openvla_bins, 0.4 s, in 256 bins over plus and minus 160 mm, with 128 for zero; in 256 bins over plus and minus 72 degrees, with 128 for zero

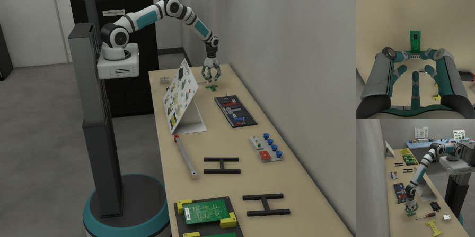R 222 -266 2279, 5 87 50, -75 -30 59, 45, tips 0 -31 146, 29 -9 146, 18 25 146, -18 25 147, -29 -10 146. Base. Camera 977, -5 -87 -50

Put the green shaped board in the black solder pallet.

128 133 131 128 128 128 73 128 128 128 128 128 128 128 128 128 128 128 128 128 128 128 128 128 128
